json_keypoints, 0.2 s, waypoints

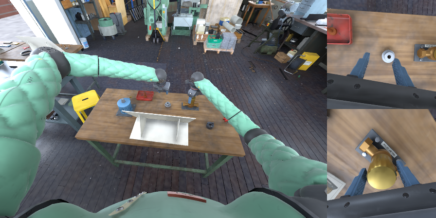R 835 -274 940, 0 0 -100, 75 -66 0, 66. L 858 -37 1014, 34 -12 -93, -34 -94 0, 52. Head -3 49. Camera 146 -6 1636, 65 -3 -76, -5 -100 0
{"right": {"points": [836.0, -273.5, 1060.4, 803.3, -245.3, 940.5, 867.5, -301.9, 940.2]}, "left": {"points": [817.8, -22.0, 1126.1, 846.3, -70.6, 1014.2, 870.6, -2.6, 1014.1]}, "head": [-0.046, 0.850]}

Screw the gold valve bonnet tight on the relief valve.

{"right": {"points": [836.7, -273.5, 1060.6, 795.2, -261.2, 940.8, 877.0, -286.2, 940.4]}, "left": {"points": [817.7, -21.7, 1126.2, 846.2, -70.4, 1014.4, 870.5, -2.4, 1014.3]}}
